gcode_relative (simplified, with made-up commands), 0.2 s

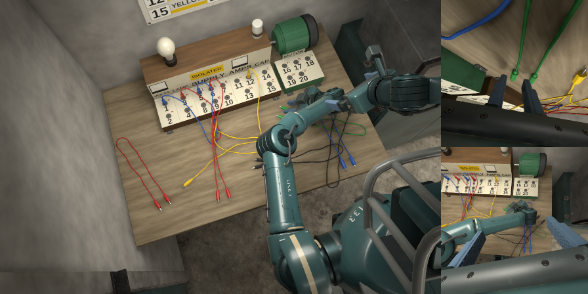R 400 -41 1260, 53 8 -84, 26 -96 7, 110. L 559 12 890, 43 47 -77, -73 68 1, 28. Base. Camera 80 329 2051, 34 -3 -94, -30 -95 -8

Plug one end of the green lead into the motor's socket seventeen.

T2 G91 G1 X3.8 Y2.1 Z-11.2
